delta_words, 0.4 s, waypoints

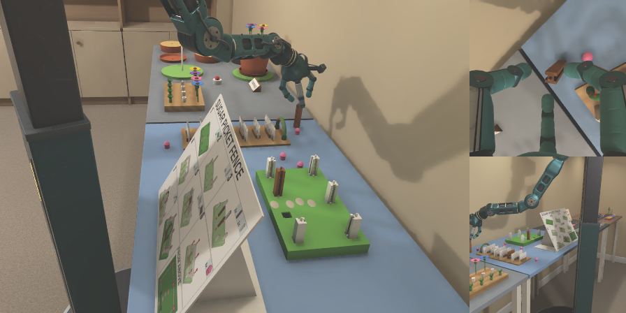R 248 448 1160, 33 93 18, -81 38 -45, 48, tips 0 -32 152, 28 16 152, -29 16 152. Base. Camera 559, 3 51 86, 100 -5 0

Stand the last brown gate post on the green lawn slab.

R down 25 close 27t500515500i487492500m513492500 B500500500
